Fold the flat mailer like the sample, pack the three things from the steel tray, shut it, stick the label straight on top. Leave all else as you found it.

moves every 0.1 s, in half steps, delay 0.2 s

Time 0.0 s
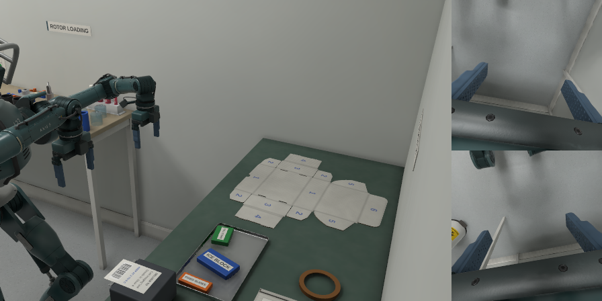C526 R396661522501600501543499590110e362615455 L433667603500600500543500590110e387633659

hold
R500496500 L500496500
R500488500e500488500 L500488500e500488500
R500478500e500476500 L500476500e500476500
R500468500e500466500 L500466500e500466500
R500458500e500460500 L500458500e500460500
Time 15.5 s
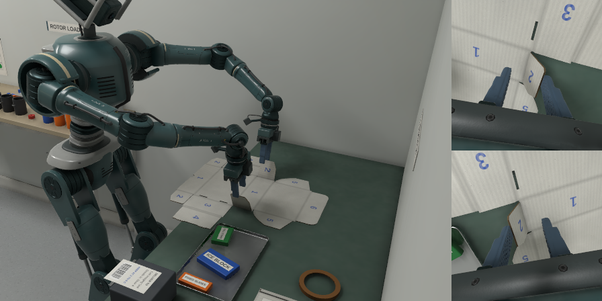C526 R520681545513596525540471587038e447614501 L542680595489596474539528588039e500600658

R518552549511498501500e505534544 L483560457489500505500
R515542537504500501500e508522541 L489538464494500502500
R506476521494500500500 L492474481505500494500
R497438503483500505500 L497436497514500492500e504446501
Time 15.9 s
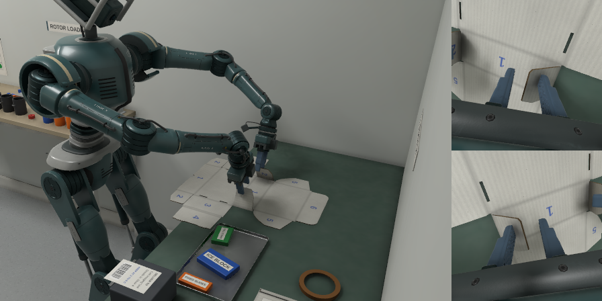C526 R525687554515592536538461584036e448619506 L538687585482592464537540584036e500605655

R496430495478500509500 L502428506520500490500e506436498
R486440496476500511464e509472508 L496438509524500489540e503442497
R449464498480500510500e500462477 L470462513524500489540e498452499
R415492500483500505500e485460442 L448490513524500489540
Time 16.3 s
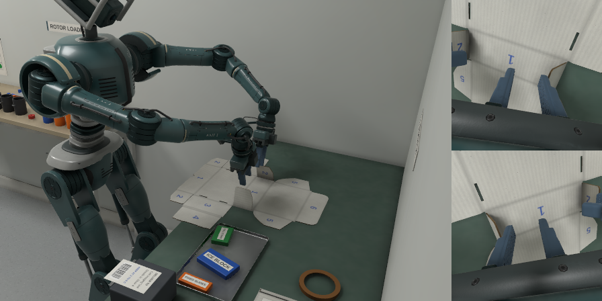C526 R525676556511596524540473588036e452611510 L536675584489596475540527588036e501594654

R398514507485500498500e479476437 L439518514522500489540
R400526521485500492500e480492452 L443538511519500492540
R405528530486502487500e488496472 L455554509515500495540
R406530534487502485500e495500489 L467564508510500497535
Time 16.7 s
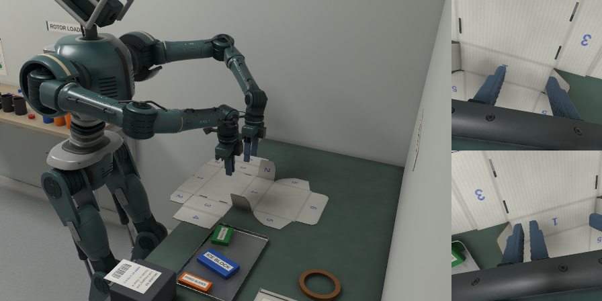C526 R507675558511599512540485590001e448605499 L525675587497600492541508591070e501588653

R408532535487502485500e501504502 L478568504506502498500
R408532535487502485500e507510517 L487568504504502499500e501542483
R408532535487502485500e510516528 L494562502501500498500e500550494
R410532535487502485500 L498552501e499542496
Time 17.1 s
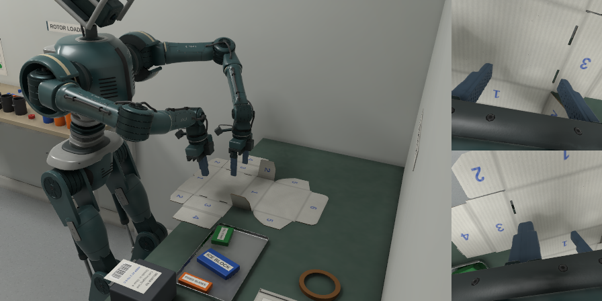C526 R489680565521598502540489591000e448605497 L519687588499600499541501591102e502592650

R414540534487500485500 L500542500
R422552531488500487500 L499532498500500500500
R450574521493502492500 L499530502
R483590507e493552531
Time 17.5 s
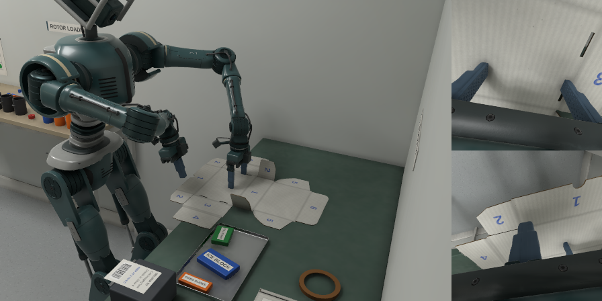C526 R466689574534594492539494592000e450613509 L518697588500600499541501591109e502601648

R507572496e491534513 L499532502
R522538491e496512499
R526494488
R524456489
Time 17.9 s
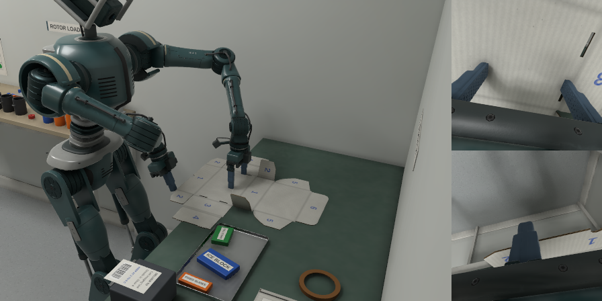C526 R463705575537592489540495592000e449621513 L518697588500600499541501591109e502601648

R524432491
R537422485
R560432476e505444474
R576452467e501452475
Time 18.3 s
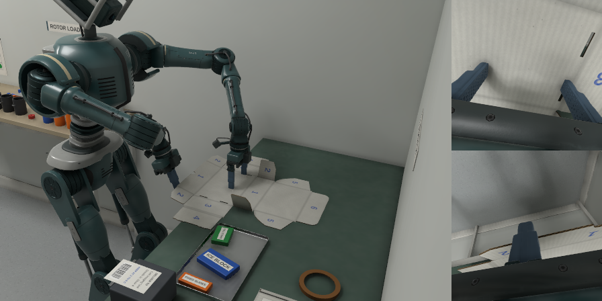C526 R467695573536593490540495592000e450613508 L519697588500600499541501591109e502601648

R585478464e498470478
R585506463e495492483
R574522468e495506491
R551530477500500500500e498510499
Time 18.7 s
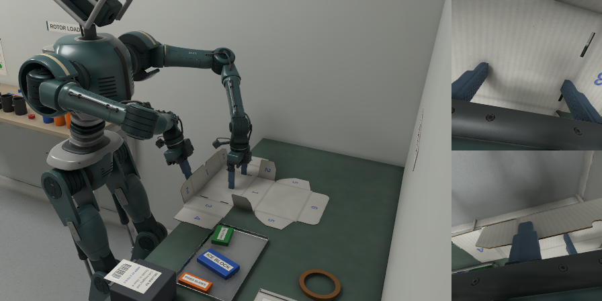C526 R479686568536593490540495592000e450607504 L519697588500600499541501591109e502601648

R503504497508498506500
R455470515517496514500
R431468520523496516500
R429484513528496517500e471500444
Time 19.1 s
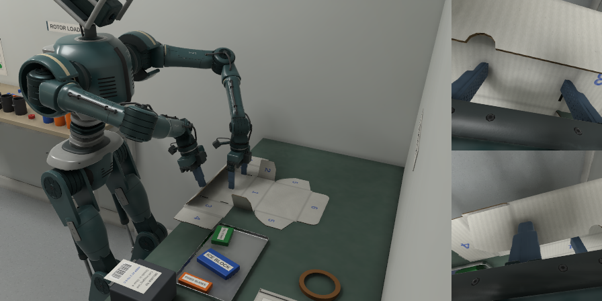C526 R486688564533594494539492592000e448607499 L519697588500600499541501591109e502601648

R430504497532496516500e457512431
R437516479533496513500e441518419
R449528461535498513500e425524416
R464536448532498511500e421518421
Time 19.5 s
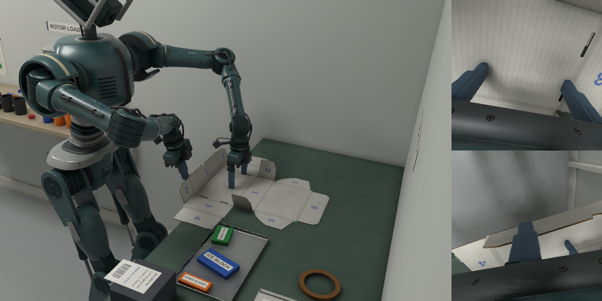C526 R470686565522596516538476590000e439609485 L519697588500600499541501591109e502601648

R480526462521498508500
R496510487
hold
R504502501
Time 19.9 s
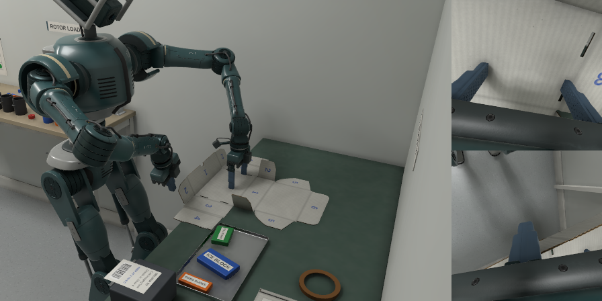C526 R463691557516592535538462584000e427611474 L519697588500600499541501591109e502601648

hold
hold
R506502498
R508504500
hold
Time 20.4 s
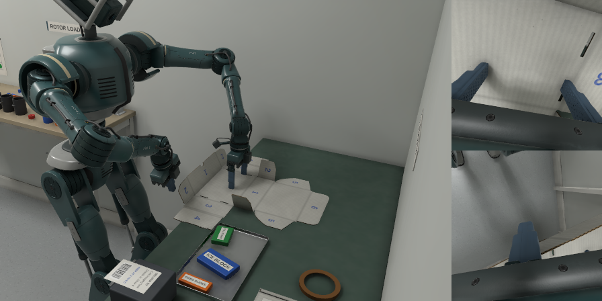C526 R463691557516593534538462584000e427611474 L519697588500600499541501591109e502601648

hold
R507502496
R528502483
R552502470
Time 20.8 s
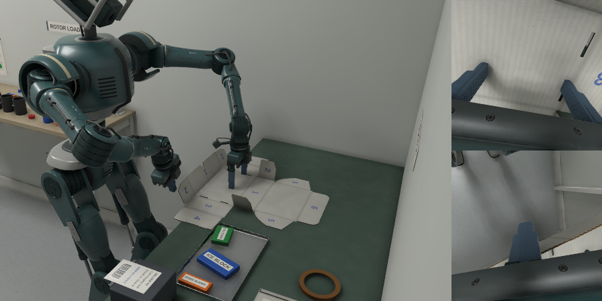C526 R464691557516593534538462584000e428611474 L519697588500600499541501591109e502601648

R557502469
R557502475499498502500
R556506484495500504500
R553508495493500504500e531492526
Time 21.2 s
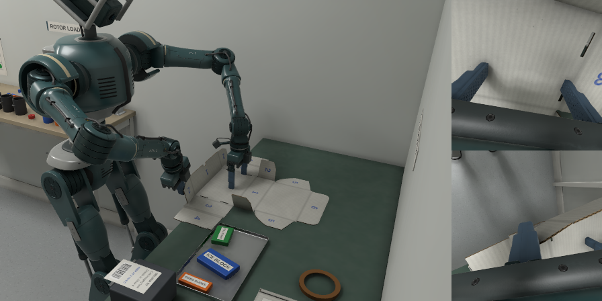C526 R473691551516593534538462584000e428610474 L519697588500600499541501591109e502601648

R550508508493500504500
R548508521492500502500
R544504535494500502500
R540502544
